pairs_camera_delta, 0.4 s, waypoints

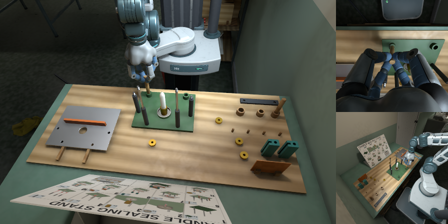R -89 -137 775, 6 61 79, 61 60 -52, 9, tips 0 -15 157, 15 0 157, 0 14 157, -13 0 157. Base. Camera 1500, -6 -62 -78

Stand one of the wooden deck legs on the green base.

position x=+2 y=+6 z=+8 rotation rx=-0.1 ry=+0.0 rz=+0.0 grip=-9 thumb thumb_x=+0 thumb_y=+11 thumb_z=-6 index index_x=-16 index_y=+0 index_z=-9 middle middle_x=+0 middle_y=-17 middle_z=-10 ring ring_x=+17 ring_y=+0 ring_z=-10 | base forward=+0 left=+0 turn_left=+0.0
